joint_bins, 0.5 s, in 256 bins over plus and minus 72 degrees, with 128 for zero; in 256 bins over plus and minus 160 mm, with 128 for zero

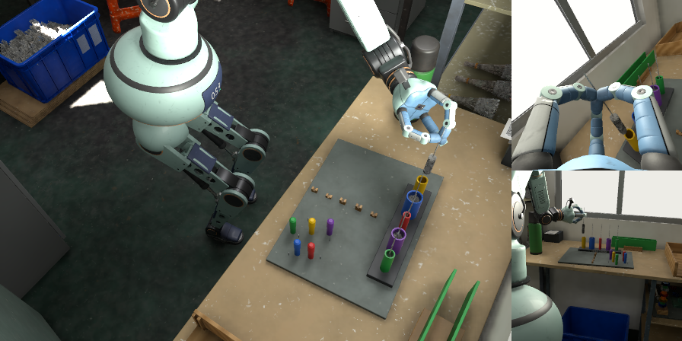R joints 6 41 96 -124 68 -57, 629 -269 219, 54 -84 -2, -44 -27 -86, 0, tips 0 -8 132, 7 4 132, -7 4 132. Torso joints 203. Base. Camera 498 -890 905, -23 55 -80, 96 28 -8

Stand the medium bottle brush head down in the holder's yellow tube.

129 133 128 125 131 133 0 128 128 128 128 128 128 128 128 128 128 128 128 128
